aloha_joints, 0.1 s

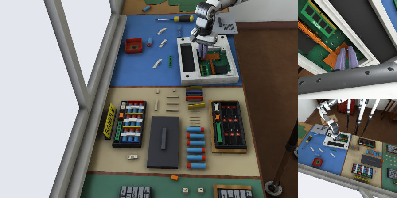R joints 20 70 -91 113 -109 97 165, 593 276 803, 0 1 -100, 96 29 1, 8. Torso joints 635. Base. Camera -135 1232 1679, 56 -46 -69, -69 -72 -8
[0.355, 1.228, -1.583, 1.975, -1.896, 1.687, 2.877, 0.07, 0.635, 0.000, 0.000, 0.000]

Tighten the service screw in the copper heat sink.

[0.353, 1.230, -1.586, 1.972, -1.895, 1.692, 2.875, 0.00, 0.635, 0.000, 0.000, 0.000]
